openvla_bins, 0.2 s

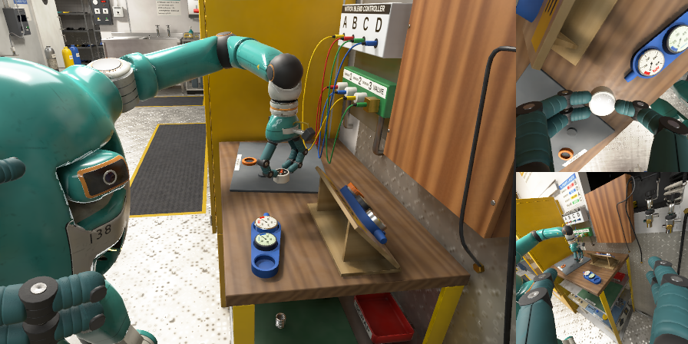R -148 36 215, 69 -18 70, 68 49 -54, 126, tips 0 -75 146, 12 74 147, -12 74 147. L 57 4 780, 0 90 44, -76 29 -59, 29, tips 0 25 130, 12 -21 130, -12 -22 130. Base. Camera 445, 1 -90 -44

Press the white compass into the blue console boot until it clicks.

128 128 128 128 128 128 255 128 128 128 128 128 128 128 128 128 123 145 95 128 181 156 29 128 128 128 128 128 128 128 128 128 128 128 128
